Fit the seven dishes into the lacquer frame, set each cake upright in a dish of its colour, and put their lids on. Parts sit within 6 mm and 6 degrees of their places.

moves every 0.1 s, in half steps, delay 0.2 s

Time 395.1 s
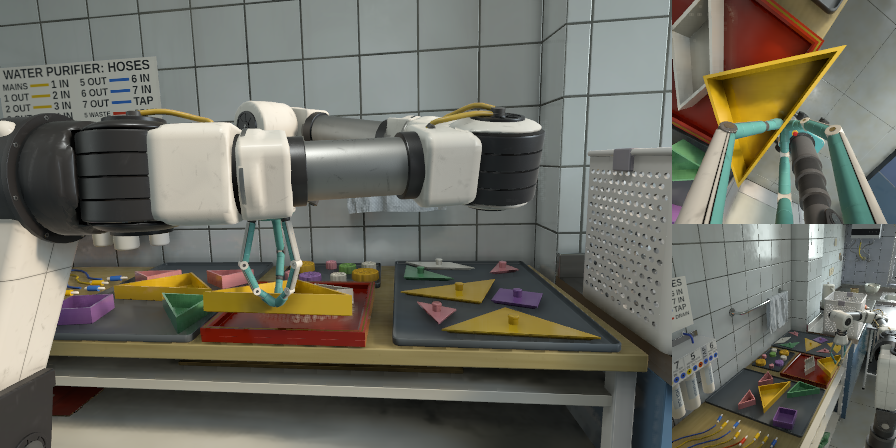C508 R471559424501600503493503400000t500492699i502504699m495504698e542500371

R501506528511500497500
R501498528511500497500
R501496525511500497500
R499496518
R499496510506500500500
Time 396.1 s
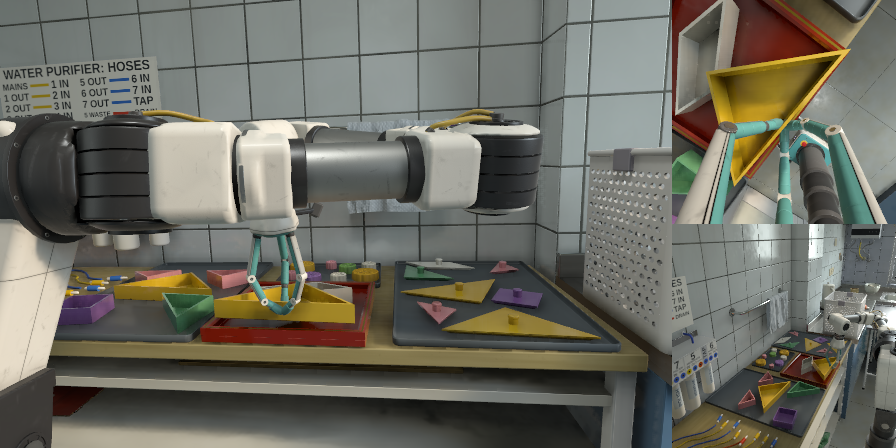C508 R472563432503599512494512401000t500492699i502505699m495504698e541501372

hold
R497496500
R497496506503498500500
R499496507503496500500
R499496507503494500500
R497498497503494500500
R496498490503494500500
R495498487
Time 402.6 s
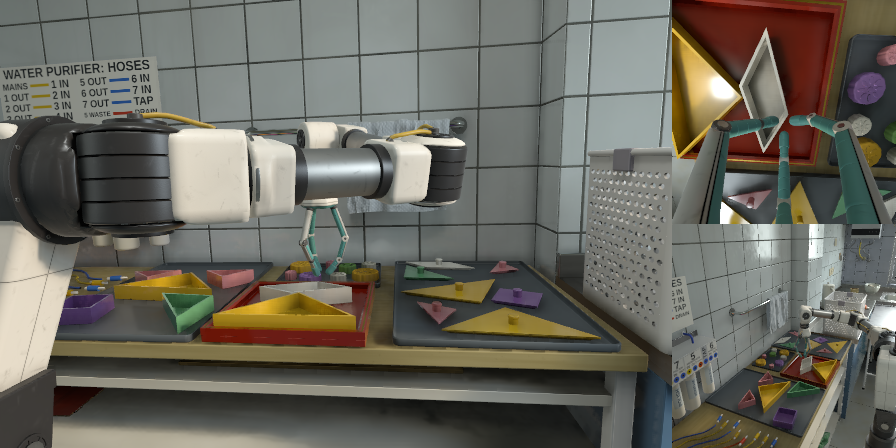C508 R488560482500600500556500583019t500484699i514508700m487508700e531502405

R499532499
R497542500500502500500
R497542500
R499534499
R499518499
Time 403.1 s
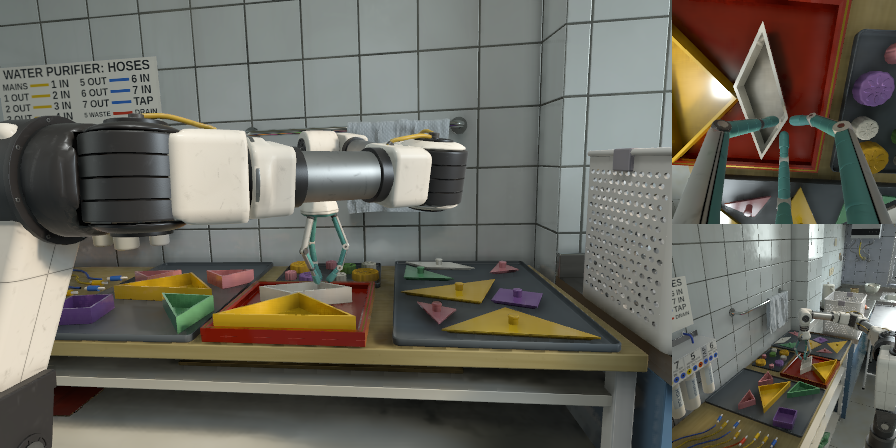C508 R488566482500600500557500582019t500484699i514508700m487508700e531504405

hold
R497500497
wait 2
Rt500504501i495497500m505497500
hold
Rt500505500i495497500m505497500
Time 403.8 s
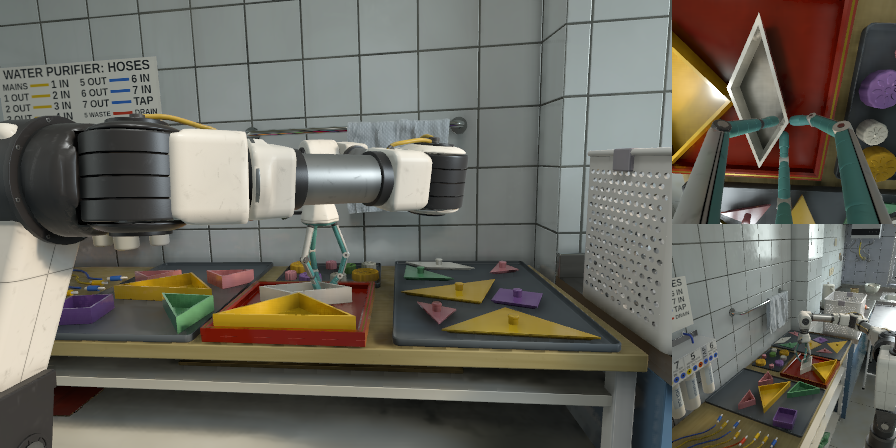C508 R488569482500600500557500582019t500484699i514508700m487508700e531505405

Rt500506500i495497500m505497500
Rt500506500i495497500m505497500
Rt500501499i495497499m501499499
Rt500508497i492495496m508495496
Rt500519492i479487489m522487489
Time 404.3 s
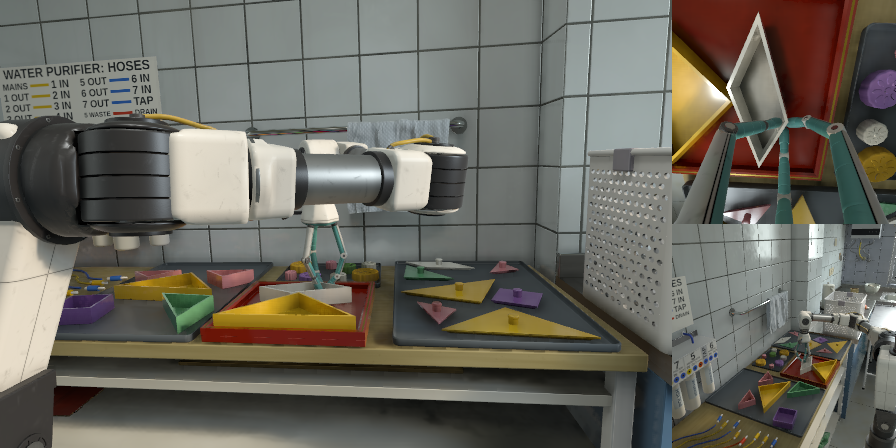C508 R488569482500600500557500582005t500490701i507505701m493505701e531505405

Rt500529487i469480482m533480482
Rt500531485i466478479m535478479
R497492497m533477479
R497484497i466477479
R499468499
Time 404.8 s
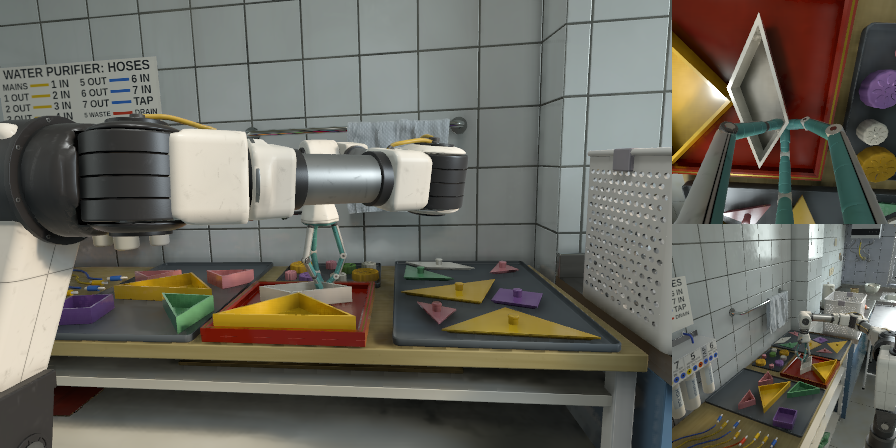C508 R488569482500600500557500582000t500493699i504504699m496504699e531505405

R499448499i466478478m534478478
R493434510500506500500m534478479
R487428529500518500500e481472534
R477440550499532499500i466478479e469474553
R472462567499544499500e460482562
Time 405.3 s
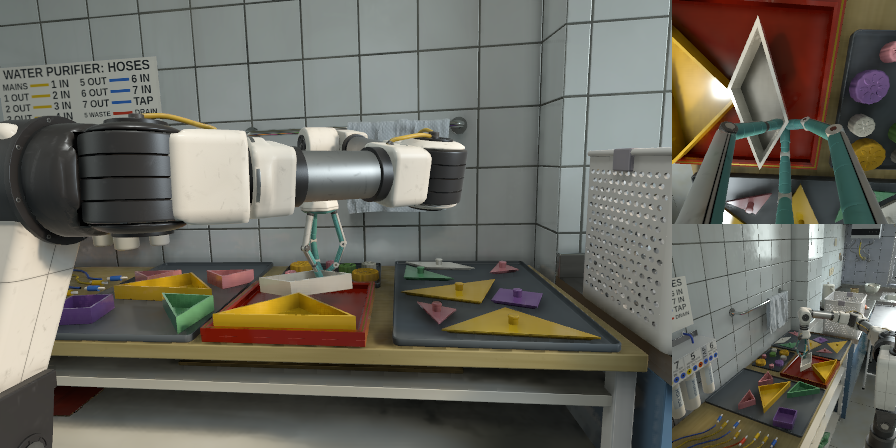C508 R488559484500600500560500580000t500493699i504504699m497504699e530502407

R473486566500544500500e460492559
R480502553500536500500
R485508533500522500500
R492506517
R496502504501504501500
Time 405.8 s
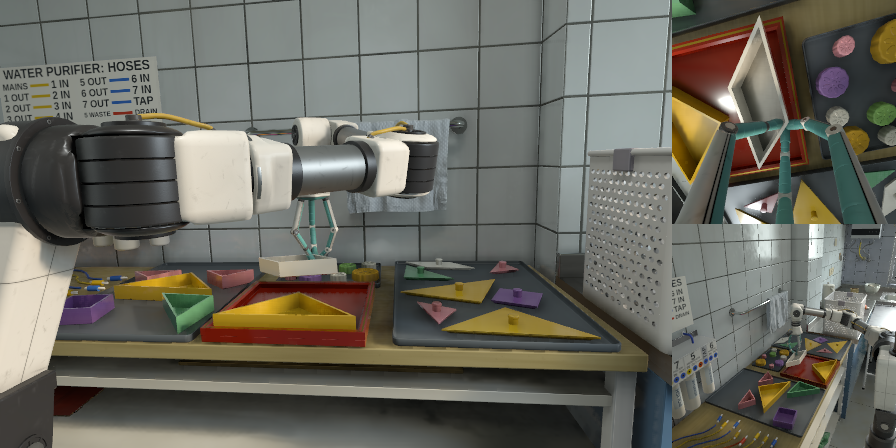C508 R484556496500600499579500561000t500493699i504504699m496504699e523499418

hold
hold
hold
R497500497500500503500
R498504496502500504500
R500514494502502507500
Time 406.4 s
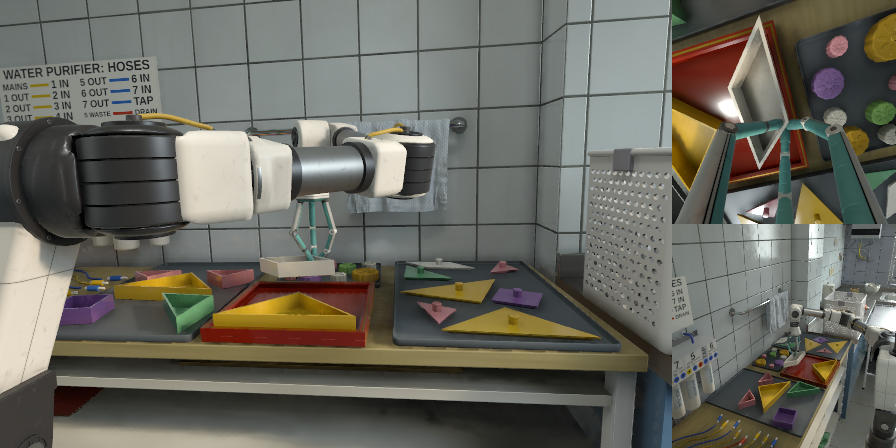C508 R483557497500600500580500560000t500493699i504504699m497504699e523500418

R500524494500502508500
R498532496
R499534499
R497534497
R497532497
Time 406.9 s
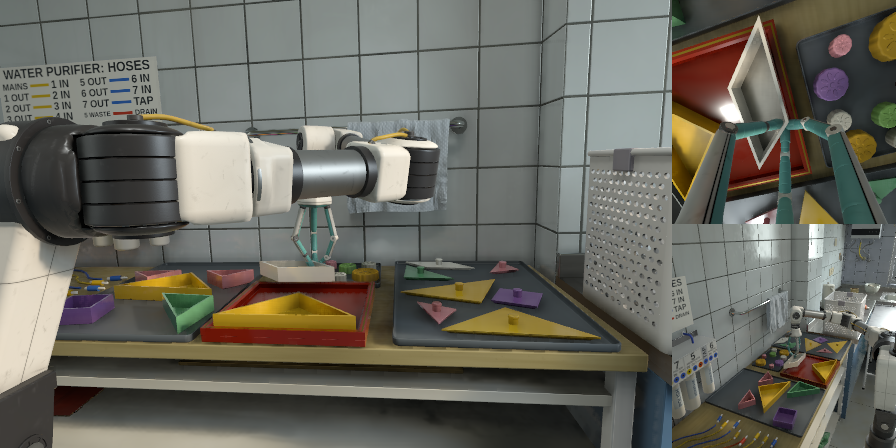C508 R483562497495600500581504559000t500493699i504504699m497504699e524503417

R497528497
R499522499
R497512500
hold
R497498497
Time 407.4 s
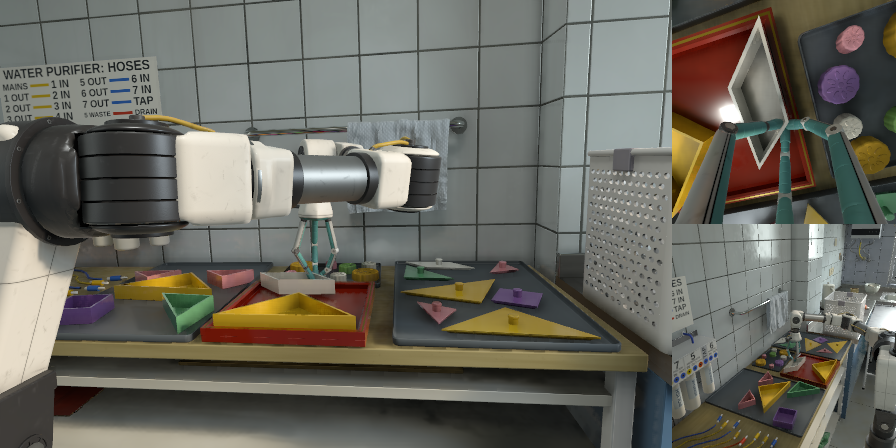C508 R483569497495600500581504559000t500493699i504504699m497504699e524505416

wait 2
Rt500515494i482488491m518488491
Rt500501500i500500501m500500501
Rt500499500i501500500m499500500
Rt500499500i501501500m499501500
Rt500499499i501500499m499501499
Rt500498499i502501499m498501499
Rt500493500i506503500m493503500
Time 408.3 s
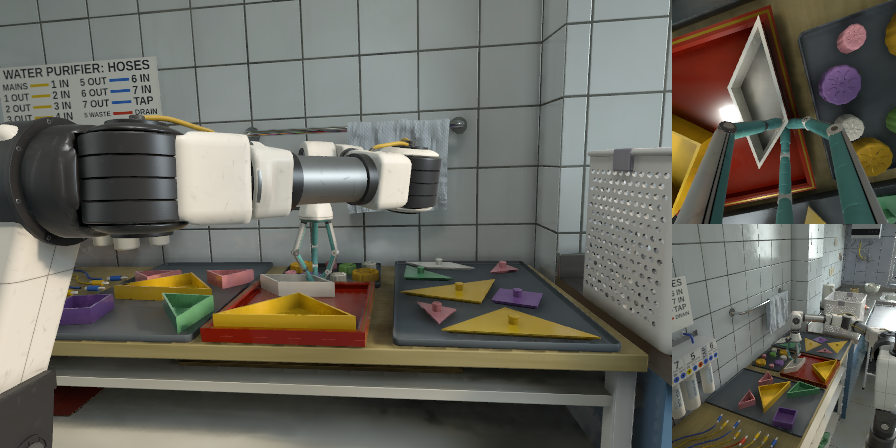C508 R483569497495600500581504559005t500490699i506506699m494506699e524506416

Ri507502500m493502500
Rt500497501m495501501
Ri502500500
R497492497
R497484497
R496464499
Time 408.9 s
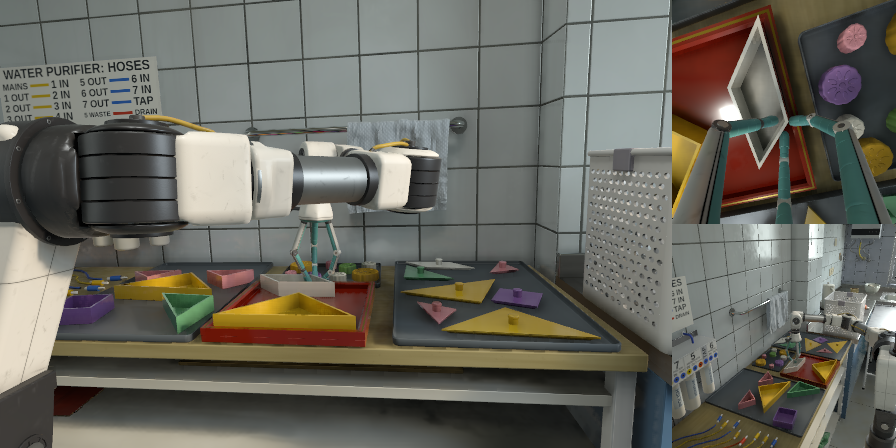C508 R483569497495600500581504559019t500484700i513508699m487508700e524506416

R496440499500502500500
R474432498500518500500
R436440494499546499500
R399458492497572497500
R371478490494592497500
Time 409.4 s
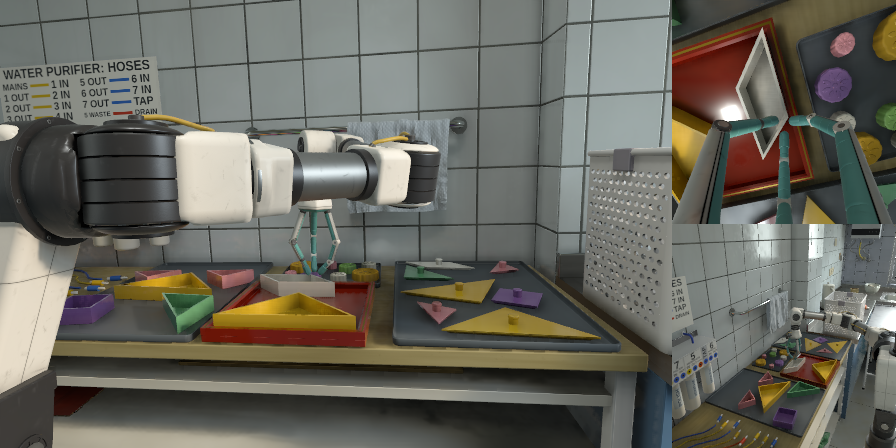C508 R481560497495600500584504554019t500484700i513508699m487508700e523502418

R360490490494602497500
R355496489496606499500e445496558
R357496488496608499500
R357496488497608497500
R357498488497608497500
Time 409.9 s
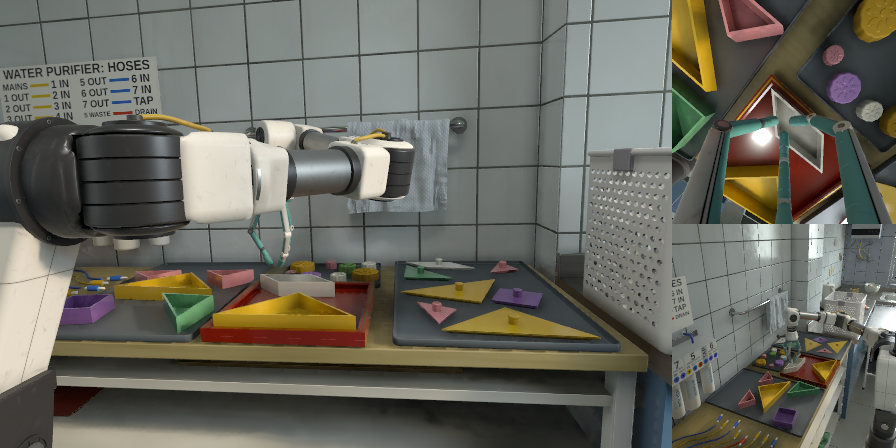C508 R455557496497600500599503490019t500484700i513508699m487508700e512500430

R355498489499608499500
R355498489499608499500
R357498488499608499500
R357498488499608499500
R357498488499608499500
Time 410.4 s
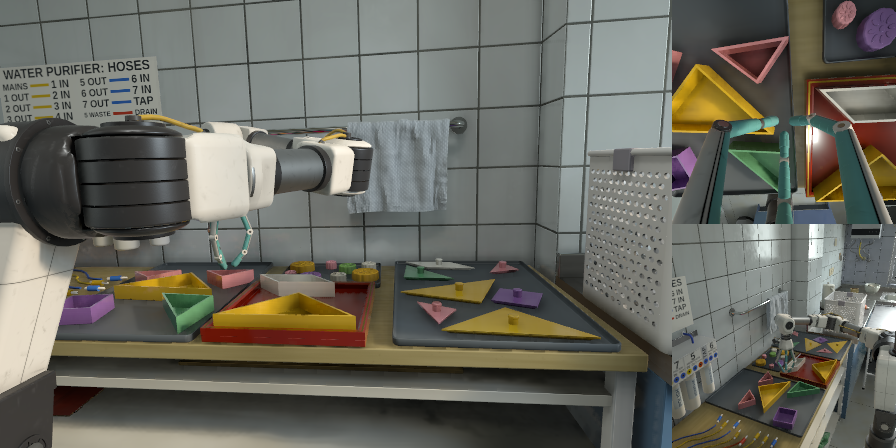C508 R425556494498600500563501423019t500484700i513508699m487508700e494500444

R363502488499602499500
R375512489501594499500
R402522492501574499500
R436530494500550500500
R465528497500528500500
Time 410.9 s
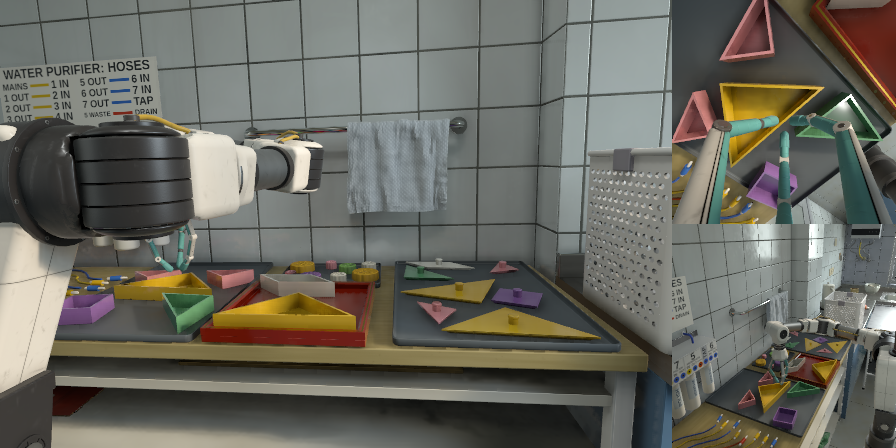C508 R397558493500600500495500400019t500484700i513508699m487508700e473499453

R486520497
hold
R497502497
hold
hold
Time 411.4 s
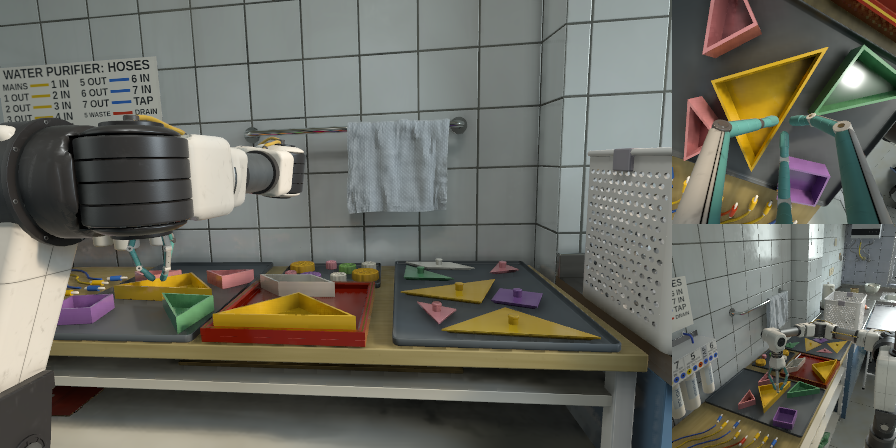C508 R391562492500600500478500402019t500484700i513508699m487508700e470501454

R499506499
R499518499
R497534497
R497544497501500501500
R497542497
R497534497
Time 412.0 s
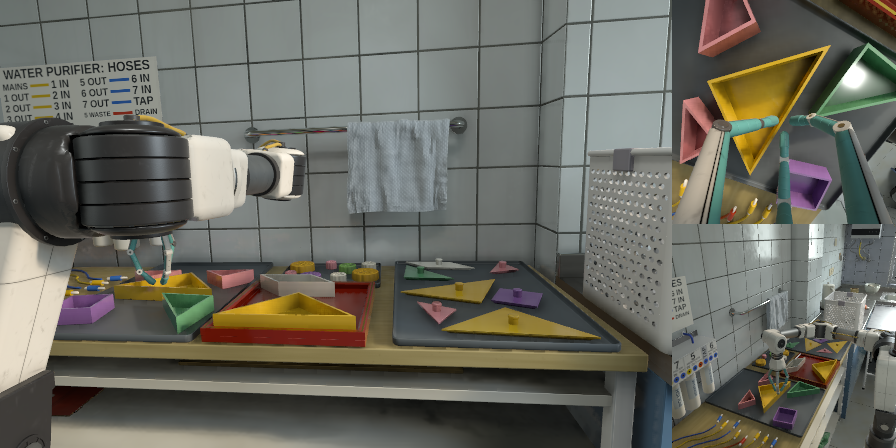C508 R391566492500600500478500402019t500484700i513508699m487508700e470504454

R497520497
hold
hold
hold
R499498499t500503500i499499501m503498500
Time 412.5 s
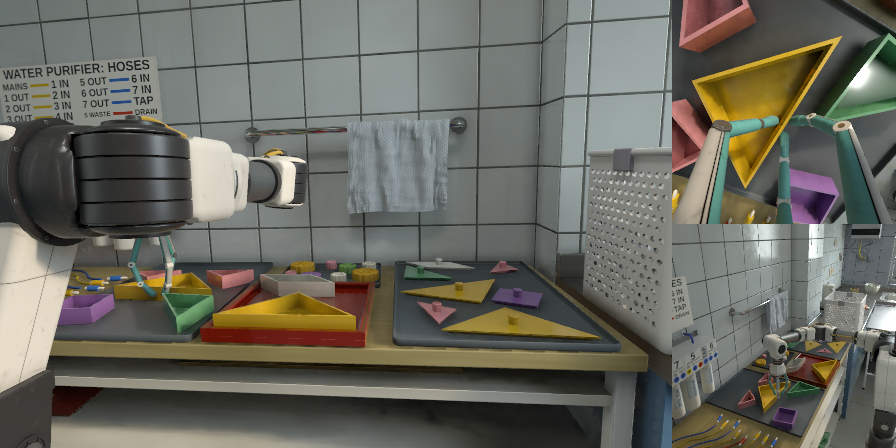C508 R390572492500600500478500402019t500484700i513508699m487508700e471507454

Rt500506500i497498501m505497500
Rt500506500i496497500m505497500
Rt500506500i495497500m505497500
Rt500501500i495497500m505497500
Ri495497500m501499500
Ri494496499
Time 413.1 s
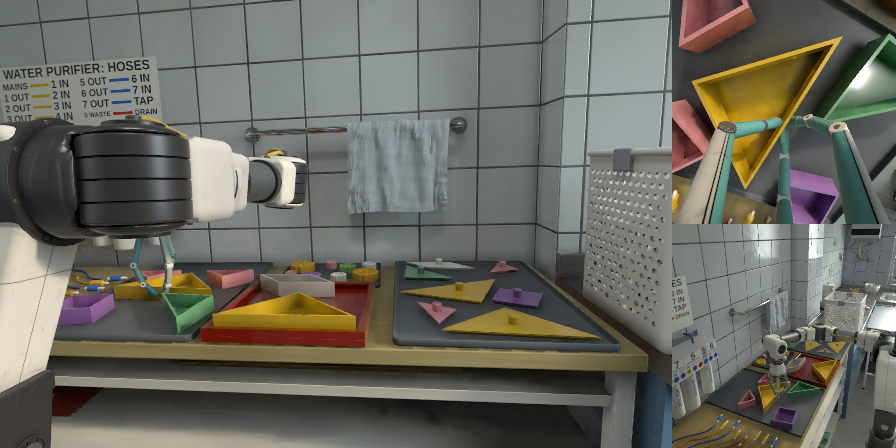C508 R390572492500600500478500402007t500490700i509505700m492505700e471507454

Rt500509497i492495496m509494496
Rt500520492i479487489m523486489
Rt500529487i467481480m534480481
R499496499t500531485i465479477m535479478
R497488497t500530486
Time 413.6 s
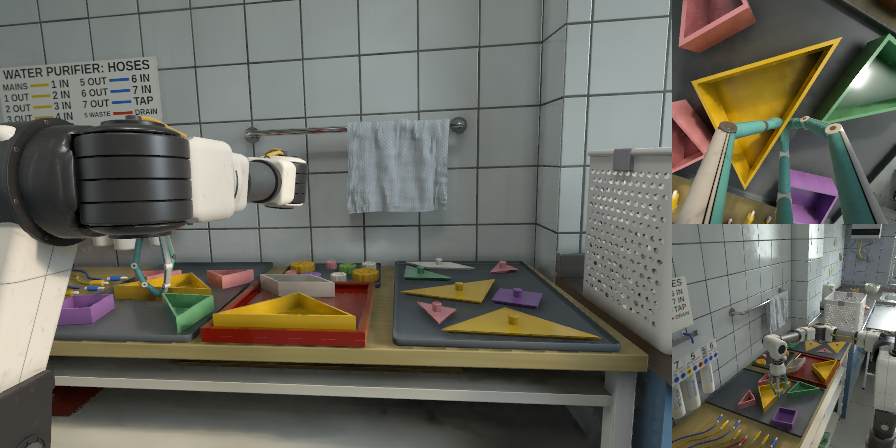C508 R390572492500600500478500402000t500492699i504503699m496503699e471507454

R497474497i466479478
R497450497i466479479
R499428499
R503408497501502499500
R510402493501510499500
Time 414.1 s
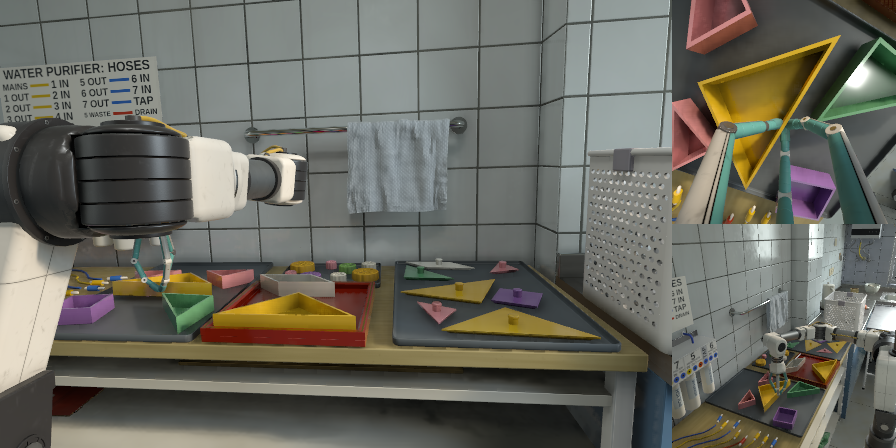C508 R390566492499600500478500402000t500492699i504504699m497504699e470504454

R538414481501534496500e528452491
R571436469500560494500e563442477
R602462457501584493500e590452467
R618480449503596491500e604470458
R623492446503602491500e606486452
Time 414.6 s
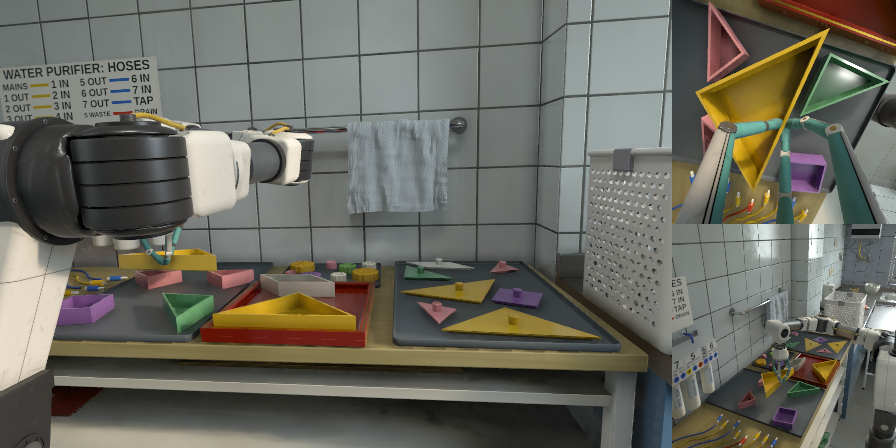C508 R401551488502600500451501413000t500492699i505503699m498504699e479492451

R625496448503604489500e605478445
R625498448504604490500e600468438
R622498448505602489500e595474436
R611506451507594490500e589490436
R597516457507582490500e572504445
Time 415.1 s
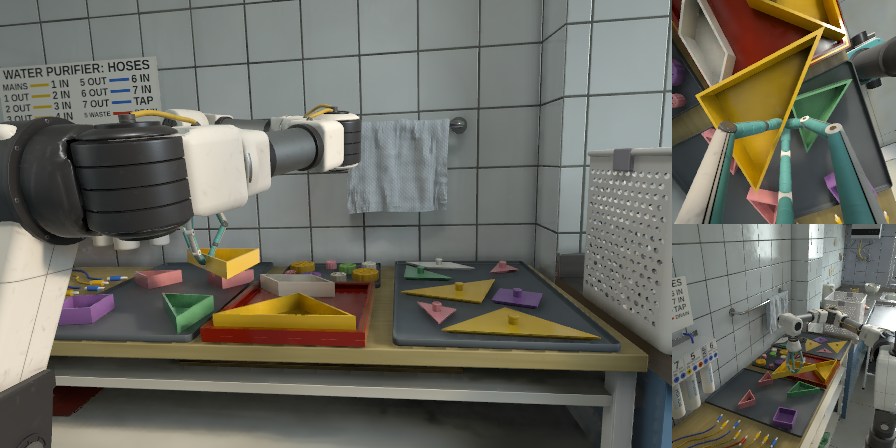C508 R428550477508600499405507469000t500492699i505503699m498504699e501487438

R569526469504560493500e554512458
R541528481503538494500e533514474
R517522491e514508488
R504510496e508508494
R498502496500502497500e501500499
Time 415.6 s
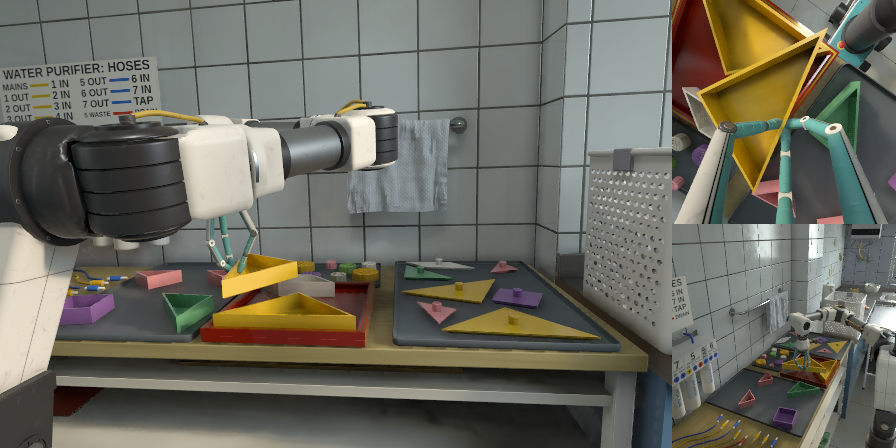C508 R442556471512599498401512510000t500492699i505503699m498504699e511489430

R497498497e500500500
hold
hold
hold
R496496499501506499500
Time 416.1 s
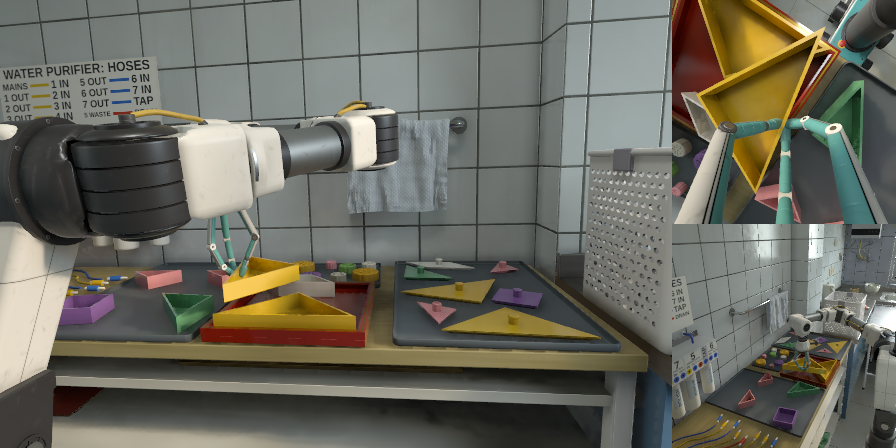C508 R443556471512599498401513511000t500492699i505503699m498505699e511489430

R492498500503514500500
R486502500503522500500
R484506502503526500500
R489514500503524500500
R493524499503518500500
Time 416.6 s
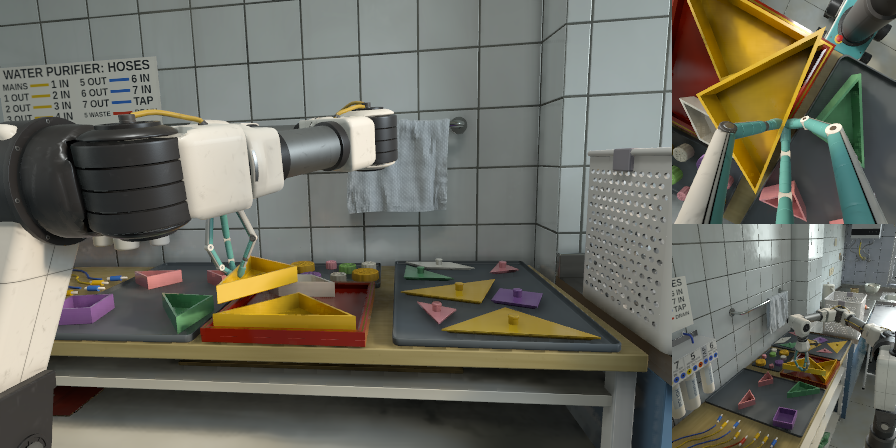C508 R441557471512599498403512521000t500492699i505503699m498504699e510489431

R500530497
R503532497
R501522499
R500510497
hold
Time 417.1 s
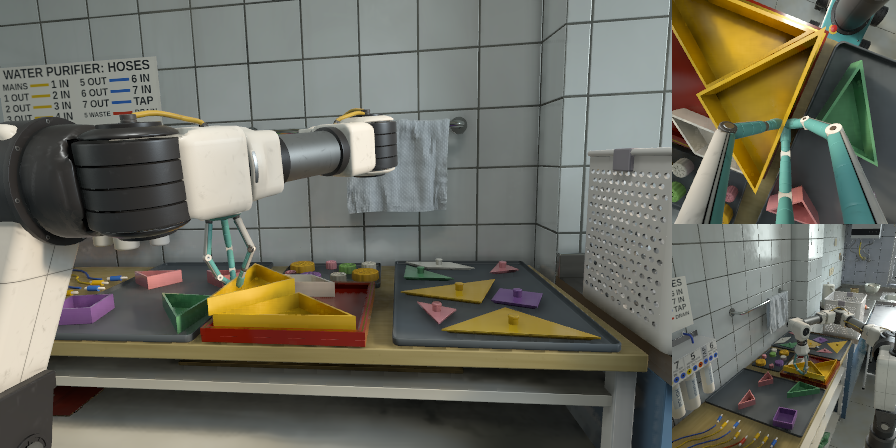C508 R441564471511599498405511529000t500492699i505503699m498505699e511492431

hold
hold
R503498497500502500500
R508502497
R508512497
R504520498
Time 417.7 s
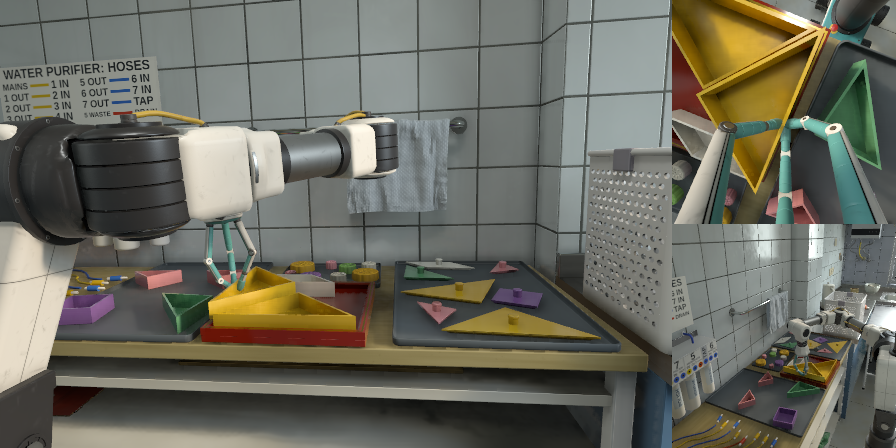C508 R441564471511599498405511530000t500492699i505503699m498505699e512493430

R500524500
R499522499
hold
R497504497
hold
